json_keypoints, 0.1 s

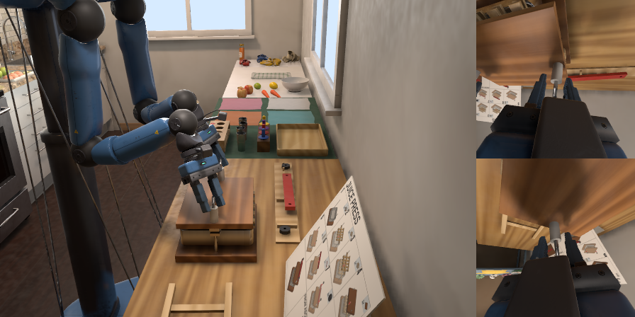R 401 -364 169, 34 -37 -87, 74 67 0, 36. L 402 -122 170, 46 -19 -87, 37 93 0, 36. Base. Camera 512 -1317 709, -4 92 -40, 100 3 -3
{"right": {"points": [360.3, -319.5, 272.9, 380.0, -383.0, 169.1, 421.6, -344.9, 169.0]}, "left": {"points": [346.1, -100.1, 274.0, 412.3, -96.2, 170.0, 391.1, -148.6, 169.9]}, "base": [0.0, 0.0, 0.000]}

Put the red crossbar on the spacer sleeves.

{"right": {"points": [359.0, -318.2, 294.6, 378.6, -381.7, 190.8, 420.3, -343.7, 190.7]}, "left": {"points": [344.1, -99.6, 295.7, 410.2, -95.6, 191.8, 389.1, -148.0, 191.7]}, "base": [0.0, -0.1, 0.000]}
